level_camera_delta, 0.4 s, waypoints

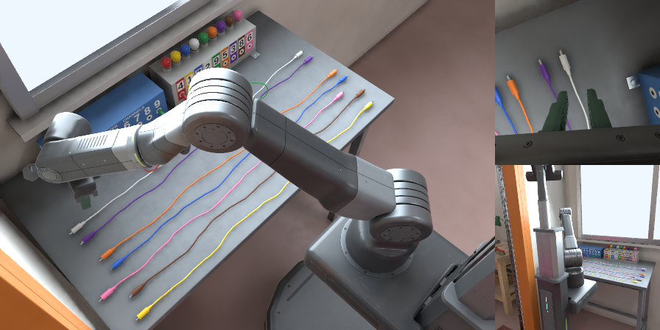R -383 967 528, -14 99 -9, -52 0 85, 25. Base. Camera 1847, 0 84 54, 100 0 0

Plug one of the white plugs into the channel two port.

R477515464499473501500 B500500500
